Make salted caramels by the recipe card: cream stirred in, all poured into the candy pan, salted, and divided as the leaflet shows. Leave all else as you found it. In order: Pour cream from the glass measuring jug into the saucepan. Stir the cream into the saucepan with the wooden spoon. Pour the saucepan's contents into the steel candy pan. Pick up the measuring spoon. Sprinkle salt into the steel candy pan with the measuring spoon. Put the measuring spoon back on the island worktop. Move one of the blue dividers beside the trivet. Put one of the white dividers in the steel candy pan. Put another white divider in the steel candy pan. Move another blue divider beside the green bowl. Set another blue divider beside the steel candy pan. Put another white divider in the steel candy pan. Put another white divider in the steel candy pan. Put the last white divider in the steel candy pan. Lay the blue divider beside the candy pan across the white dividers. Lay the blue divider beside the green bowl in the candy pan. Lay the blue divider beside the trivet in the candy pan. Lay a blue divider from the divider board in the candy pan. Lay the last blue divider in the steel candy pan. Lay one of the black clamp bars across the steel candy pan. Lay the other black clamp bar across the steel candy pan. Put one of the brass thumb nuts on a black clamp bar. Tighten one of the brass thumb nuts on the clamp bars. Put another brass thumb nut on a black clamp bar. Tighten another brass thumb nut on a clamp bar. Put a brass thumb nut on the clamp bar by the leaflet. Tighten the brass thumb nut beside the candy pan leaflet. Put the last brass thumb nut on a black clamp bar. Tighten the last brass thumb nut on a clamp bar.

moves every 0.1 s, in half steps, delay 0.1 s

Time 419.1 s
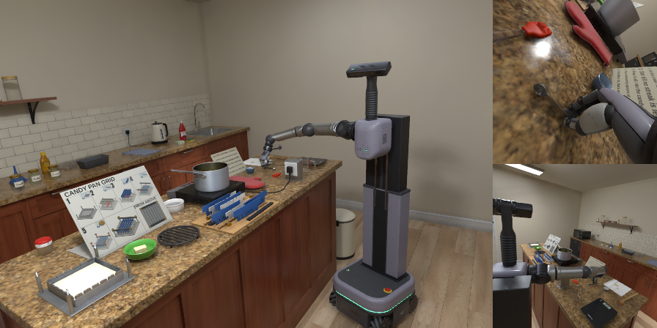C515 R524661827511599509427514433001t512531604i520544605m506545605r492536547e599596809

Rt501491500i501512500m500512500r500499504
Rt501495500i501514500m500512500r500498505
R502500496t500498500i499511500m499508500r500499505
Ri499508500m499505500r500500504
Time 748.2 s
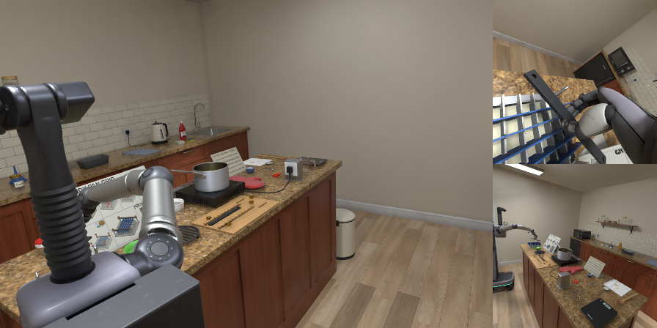C515 R344628501500600499400500503013t513526604i520551605m506552606r492536547e433567474

hold
hold
hold
hold
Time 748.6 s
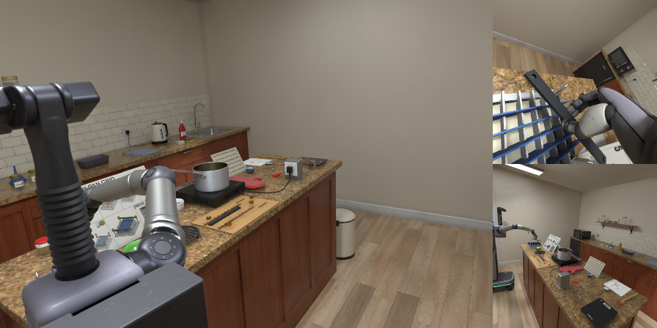C515 R345629503500600499400500503013t513526604i520551605m506552606r492536547e433567474

hold
hold
R473498511504524500500
R447500527506548499500
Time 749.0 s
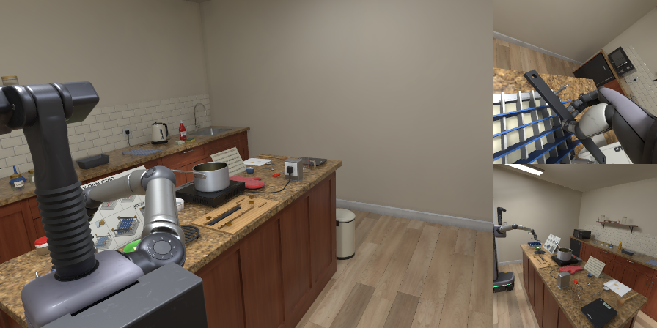C515 R345629503500600499400500503013t513526604i520551605m506552606r492536547e433567474

R426500538508564499500
R423504542508566499500
R431518539508560499500
R444534530508550499500
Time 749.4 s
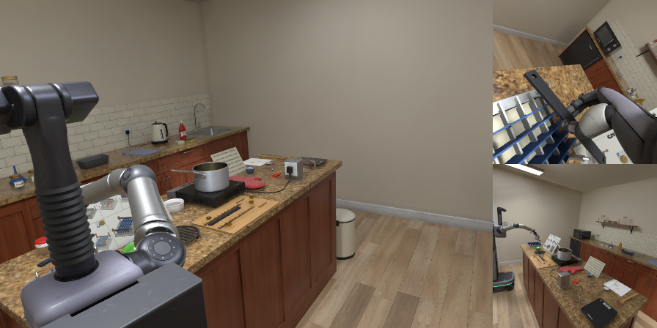C515 R334630509501600502407501536013t513526604i520552605m506552606r492536547e419563468

R462532518506534501500
R477520510504520500500
hold
hold
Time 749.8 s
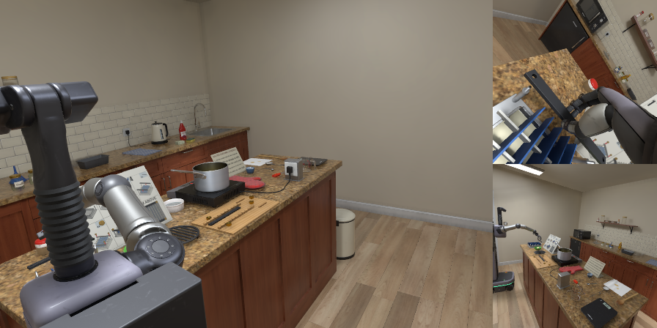C515 R326635514503600505418500557013t513526604i520552605m506552606r492536547e405568462

hold
Rt502518494m499490495
hold
hold
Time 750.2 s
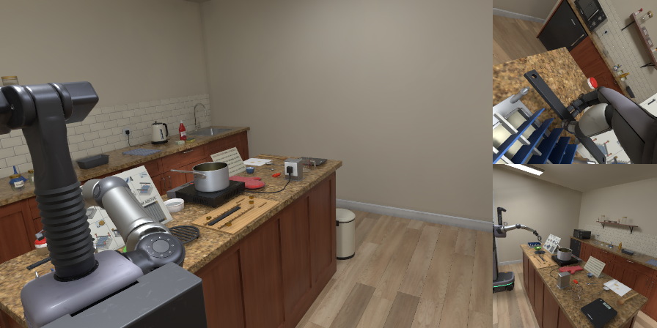C515 R326635514503600505418500558013t513526604i520551605m506552605r492536547e405568462

hold
hold
hold
hold
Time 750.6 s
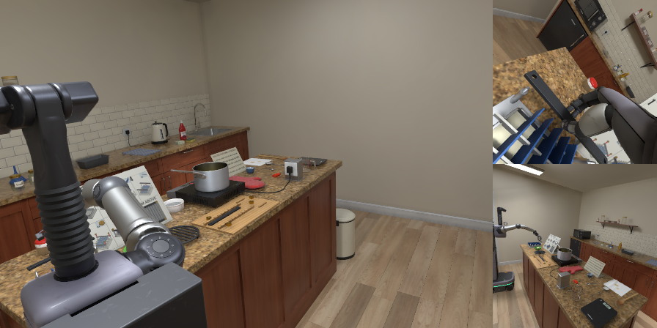C515 R326635514503600505418499558013t513526605i520551605m505551605r492536547e405568462

hold
hold
hold
hold
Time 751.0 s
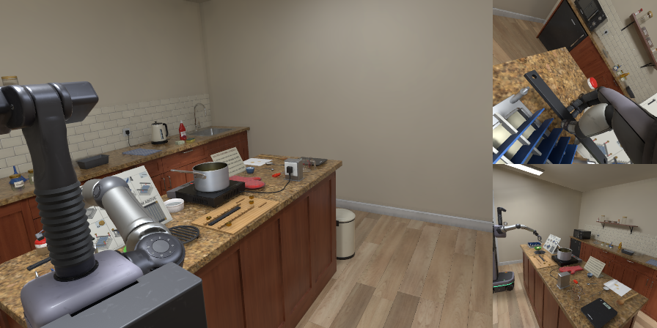C515 R326635514503600505418499558013t513526605i520551605m505551605r492536547e405568462

hold
hold
hold
hold
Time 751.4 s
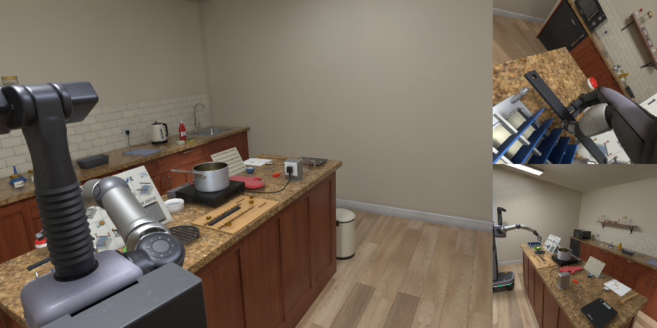C515 R326635514503600505418499558013t513526605i520551605m505551605r492536547e405568462

hold
R500498496502500500500
R506502499504500498500t501518494m499491496
R512506499508498499500
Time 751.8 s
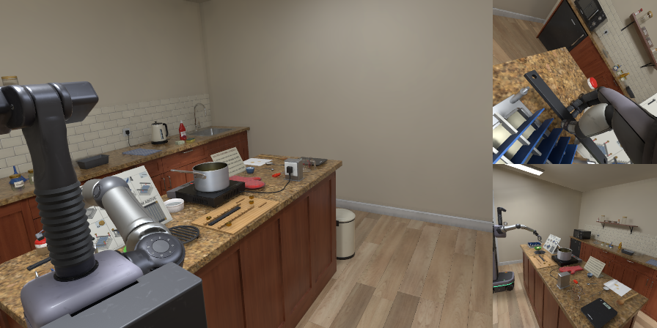C515 R326635514503600505418499558013t513526605i520551605m505551605r492536547e405568462

R512506499508498497500
R510504499
R504500496504500498500
hold
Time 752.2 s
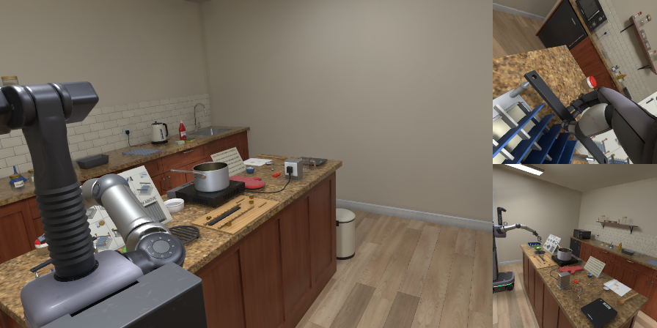C515 R328637514504599509418498557013t513526605i520551605m505551605r492536547e405566461

hold
hold
hold
R500498498
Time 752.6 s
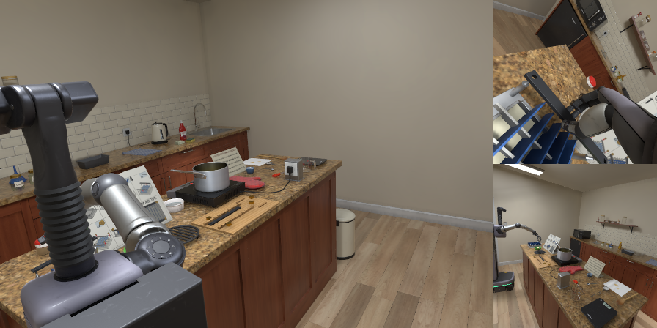C515 R328637514505599511418498557013t513526605i520551605m505551605r492536547e405566461

hold
hold
hold
hold
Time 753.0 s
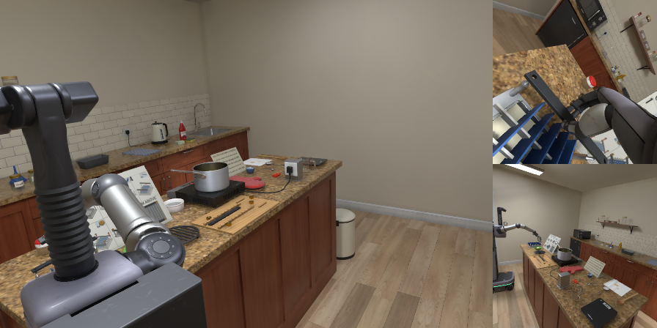C515 R328637515505599510418498557013t513526605i520551605m505551605r492536547e405566461

hold
hold
hold
hold
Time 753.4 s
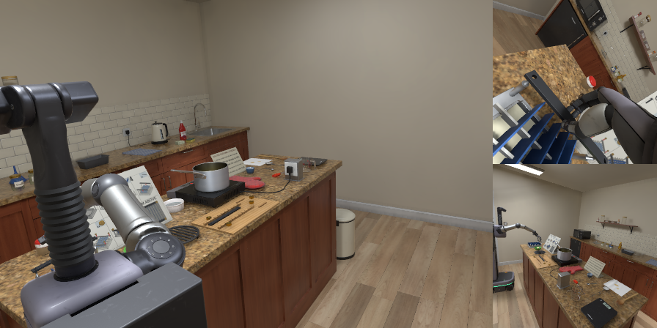C515 R328637515505599510418498557013t513526605i520551605m505551605r492536547e405566461

hold
hold
hold
hold
